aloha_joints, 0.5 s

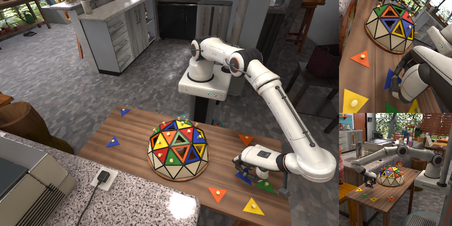R joints -40 71 44 -60 128 114, 577 339 60, -1 -4 -100, -46 -88 4, 0, tips 24 50 155, 26 80 157, 9 62 94, -14 58 84, -30 58 76. Torso joints 541. Base. Camera 1008 186 789, -65 -29 -70, -36 93 -4
[-0.701, 1.231, 0.768, -1.043, 2.227, 1.992, 0.00, 0.024, 0.050, 0.155, 0.026, 0.080, 0.157, 0.009, 0.062, 0.094, -0.014, 0.058, 0.084, -0.030, 0.058, 0.076, 0.541, 0.000, 0.000, 0.000]

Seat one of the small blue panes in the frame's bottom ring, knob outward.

[-0.736, 1.153, 0.896, -1.190, 2.152, 1.739, 0.00, 0.025, 0.052, 0.153, 0.027, 0.077, 0.155, 0.009, 0.062, 0.092, -0.015, 0.060, 0.082, -0.030, 0.059, 0.074, 0.541, 0.000, 0.000, 0.000]
